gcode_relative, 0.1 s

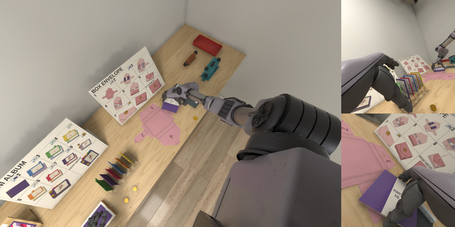R 415 -472 815, 2 1 -100, 98 21 2, 96, tips 15 -15 122, 26 104 125, 5 103 126, -16 103 121, -38 95 107. L 329 238 977, 24 -74 -62, -58 41 -71, 96, tips 15 12 123, 26 -105 124, 5 -106 125, -16 -106 122, -40 -102 103. Base. Camera 188 -50 1768, 18 -33 -93, -87 -49 0

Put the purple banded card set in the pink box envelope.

T1 G91 G1 X-0.4 Y4.1 Z15.7 A0.0 B0.1 C-0.5 S88.7
